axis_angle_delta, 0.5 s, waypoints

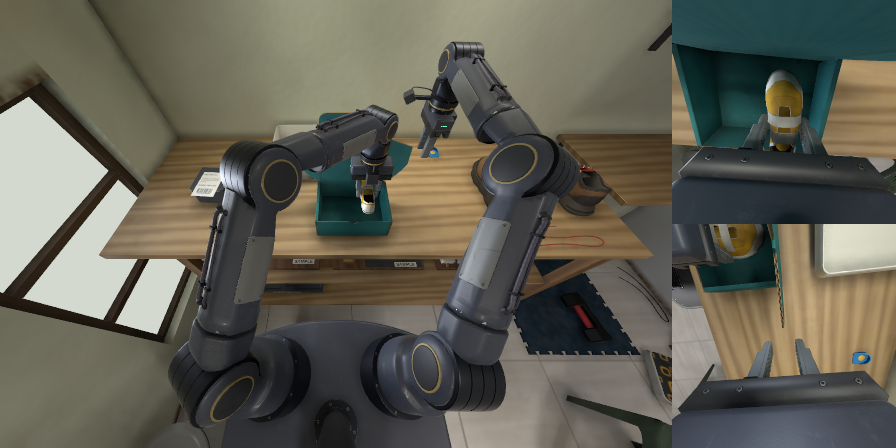R 611 -269 211, 0 4 -100, 100 -1 0, 32. L 524 -104 120, 0 0 -100, -2 -100 0, 44. Base. Camera 46 -2 628, 58 -1 -82, -1 -100 0

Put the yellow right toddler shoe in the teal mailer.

right position: 0.0 0.0 0.0
left position: 0.5 0.0 -4.8; gripper: 3.8
